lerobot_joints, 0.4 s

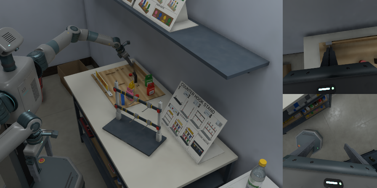R joints 102 83 -77 137 -71 105 -123, 353 -407 1014, 0 0 -100, 0 -100 0, 128. L joints 96 83 -120 66 -90 41 -157, 539 869 794, 39 28 -88, 58 -81 0, 2. Torso joints 635. Base. Camera 876 -1140 1999, -10 80 -60, 99 12 0
{"right_j1.pos": 101.6, "right_j2.pos": 83.1, "right_j3.pos": -76.9, "right_j4.pos": 137.2, "right_j5.pos": -70.5, "right_j6.pos": 105.4, "right_j7.pos": -123.0, "right_grip.pos": 100, "left_j1.pos": 95.6, "left_j2.pos": 83.2, "left_j3.pos": -119.8, "left_j4.pos": 65.9, "left_j5.pos": -90.3, "left_j6.pos": 41.1, "left_j7.pos": -157.0, "left_grip.pos": 2, "t1.pos": 634.8, "forward.pos": 0.0, "left.pos": 0.0, "turn_left.pos": 0.0}

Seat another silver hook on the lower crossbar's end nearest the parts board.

{"right_j1.pos": 101.6, "right_j2.pos": 83.1, "right_j3.pos": -76.9, "right_j4.pos": 137.3, "right_j5.pos": -70.5, "right_j6.pos": 105.4, "right_j7.pos": -123.0, "right_grip.pos": 100, "left_j1.pos": 98.0, "left_j2.pos": 84.5, "left_j3.pos": -118.3, "left_j4.pos": 67.7, "left_j5.pos": -92.7, "left_j6.pos": 44.5, "left_j7.pos": -156.3, "left_grip.pos": 0, "t1.pos": 634.8, "forward.pos": 0.0, "left.pos": 0.0, "turn_left.pos": 0.0}
